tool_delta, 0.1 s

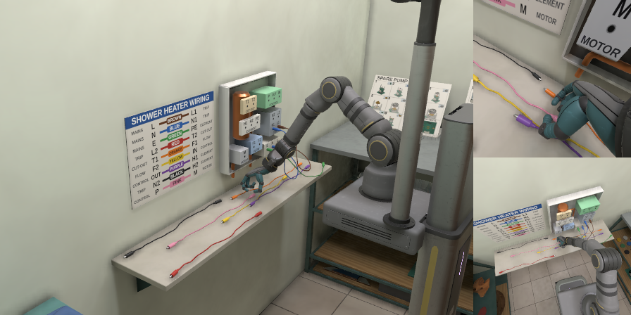R 59 801 1663, -16 90 -41, -86 7 50, 12, tips 14 22 91, 14 57 92, 6 36 62. Base. Camera 835, 0 37 93, 100 -1 0

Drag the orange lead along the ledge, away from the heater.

R501522501496525497501t500500500i500500500m500500500
